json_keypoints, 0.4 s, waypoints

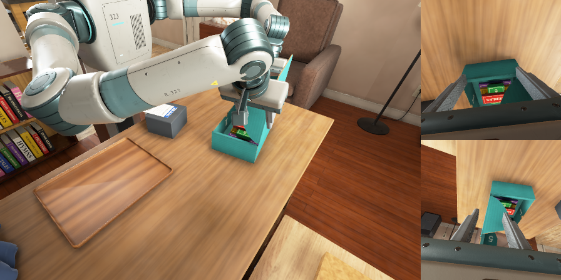R 727 -175 195, 1 56 -83, -100 -2 -3, 57. L 649 99 87, 1 -27 -96, 100 6 0, 118. Base. Camera 839 -641 522, -36 67 -66, 87 49 2
{"right": {"points": [725.2, -242.2, 294.9, 764.9, -174.6, 196.3, 688.4, -176.0, 194.3]}, "left": {"points": [646.9, 131.1, 202.9, 717.6, 103.0, 87.2, 579.6, 94.2, 87.7]}, "base": [0.0, 0.0, 0.000]}

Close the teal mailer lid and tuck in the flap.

{"right": {"points": [724.5, -237.6, 313.8, 765.6, -177.4, 211.1, 689.1, -178.2, 208.5]}, "left": {"points": [644.9, 129.1, 190.5, 715.7, 101.1, 74.7, 577.3, 94.9, 74.5]}}
